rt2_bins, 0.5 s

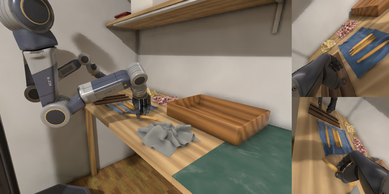R 450 -186 795, 4 1 -100, 66 75 3, 8, tips 16 32 125, 21 55 127, 4 56 125, -13 51 121, -27 51 109. L 429 147 834, 0 0 -100, -100 8 0, 30, tips 15 -24 124, 21 -69 126, 4 -69 126, -13 -69 122, -27 -72 109. Base. Camera 74 -766 1070, 56 78 -27, 81 -58 1

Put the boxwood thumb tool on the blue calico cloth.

0 128 128 139 122 122 128 255 128 128 128 128 128 128 128 128 128 128 128 128 128 128 128 128 128 128 128 128 128 176 128 128 128 128 128 128 128 128 128 128 128 128 128 128 128 128 128 128
